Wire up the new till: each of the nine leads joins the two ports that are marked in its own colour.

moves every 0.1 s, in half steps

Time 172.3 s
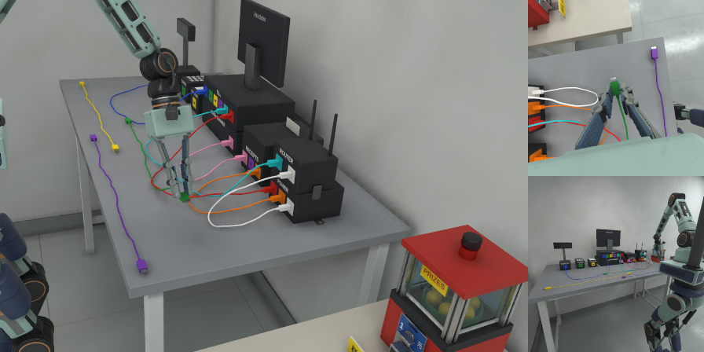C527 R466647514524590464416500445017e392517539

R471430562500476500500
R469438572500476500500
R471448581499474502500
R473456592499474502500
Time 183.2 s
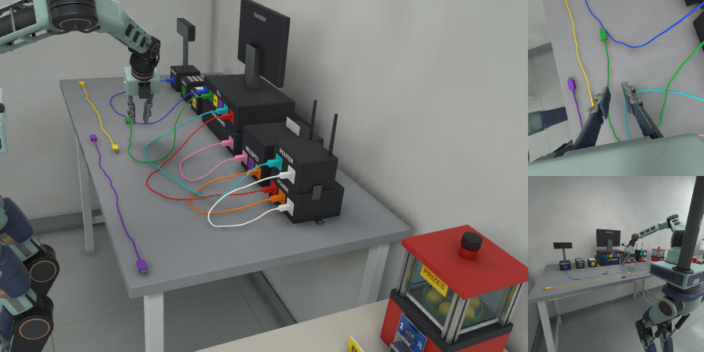C527 R416655635483590540592500539028e409555530

B500536499
B500537499
B500537500
B500536500
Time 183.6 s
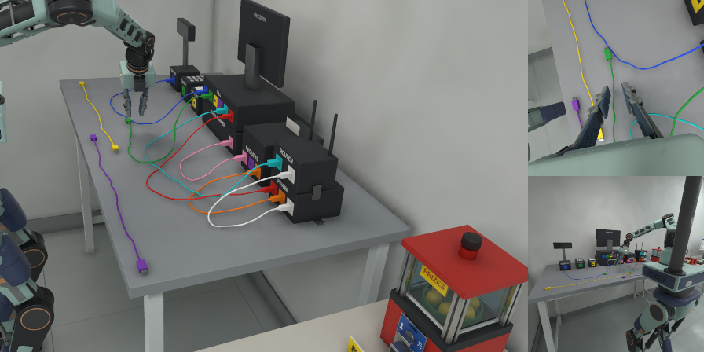C527 R410655650483590540592500539028e402554545

B500533500
B500531500
B500529500
B500525499
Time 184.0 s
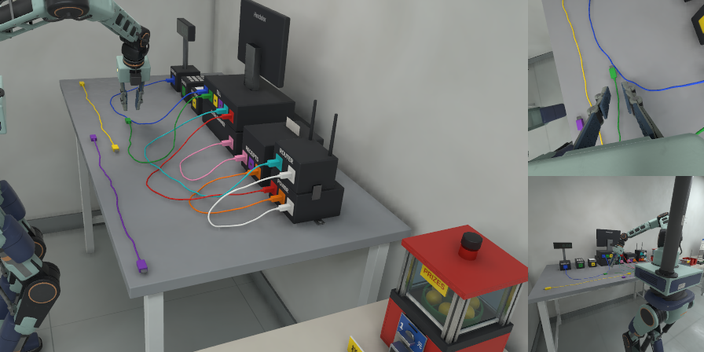C527 R404655663483590540592500539028e396554558

B500522499
B500518500
B500514500
B500509500
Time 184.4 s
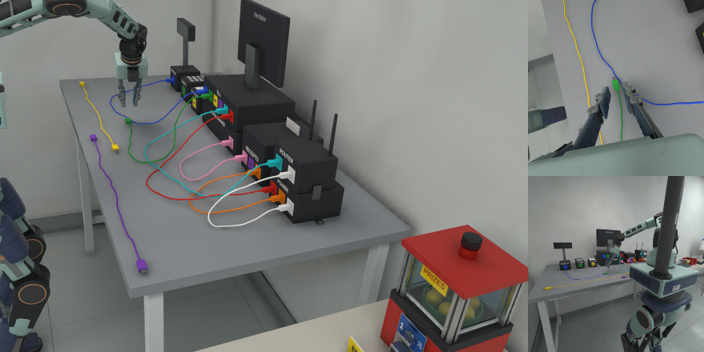C527 R401655670483590540592500539028e393554565

B500504500
hold
hold
hold
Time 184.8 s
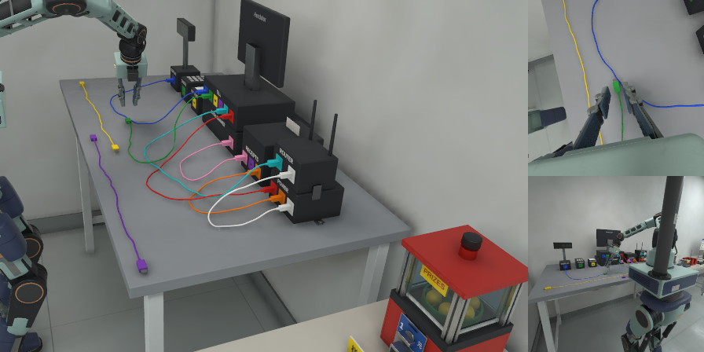C527 R400655671483590540592500539028e392554566

hold
R499516504
R495532509
R495532509500498500500
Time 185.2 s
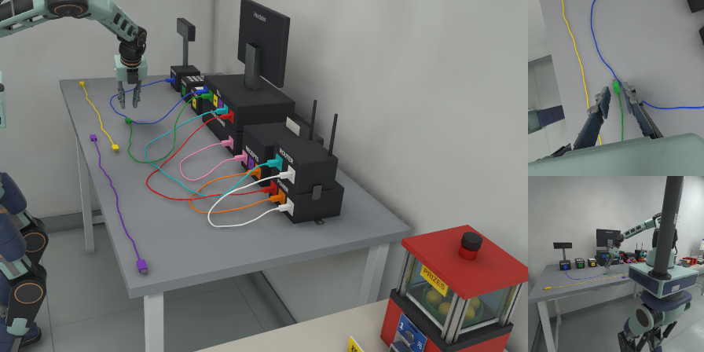C527 R400659672483590540592500539028e394556567

R495522507
R499514504
R499510502
hold
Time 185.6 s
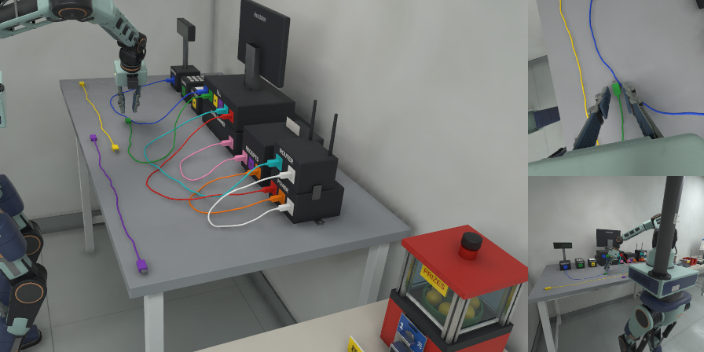C527 R400662673483590540592500540028e395558569

hold
hold
R497524501
R497546501
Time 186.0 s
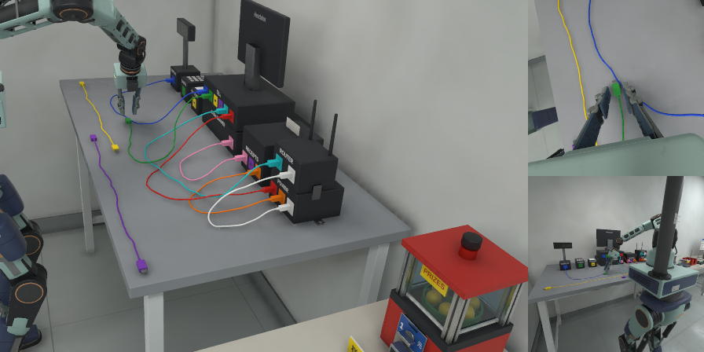C527 R399666673483590540592500540028e396558570

R498544499497502501500
R500528500
R498514499
hold
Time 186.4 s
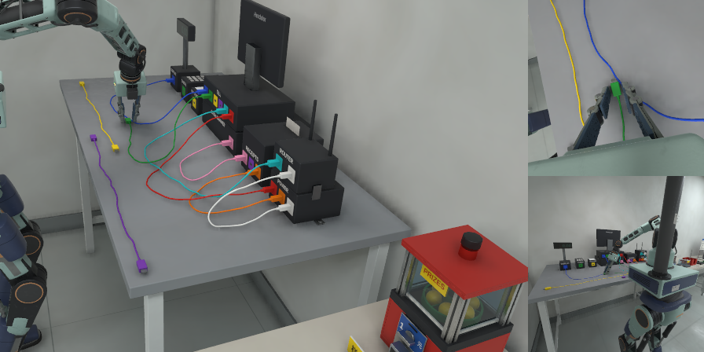C527 R399671673483590540592500539028e397561573

hold
R501502498500500500500
R501502498500500500472
hold
hold
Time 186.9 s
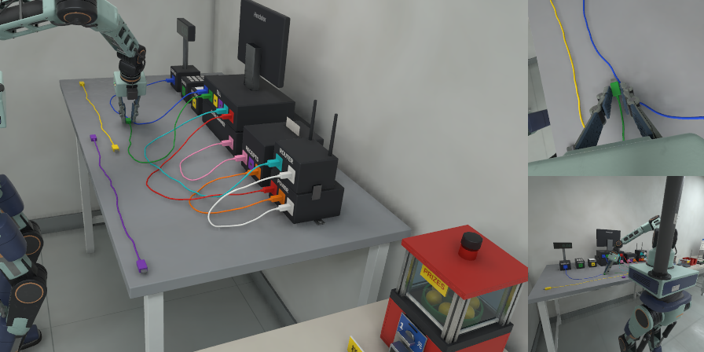C527 R399671673483590540592500539018e397561572

hold
hold
hold
R501500498
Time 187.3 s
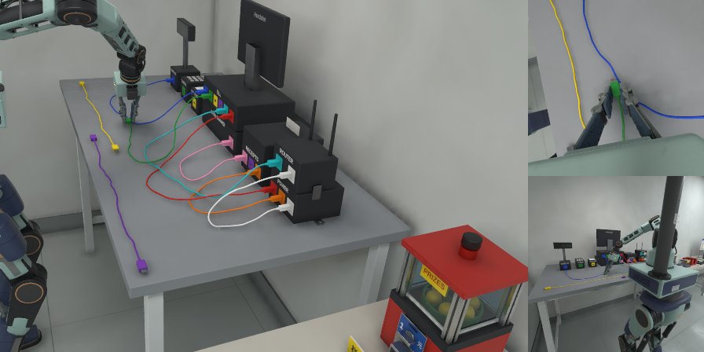C527 R399671673483590540592500539017e397561572

R507498481
R515492465e490506462
R516474461
R513458471
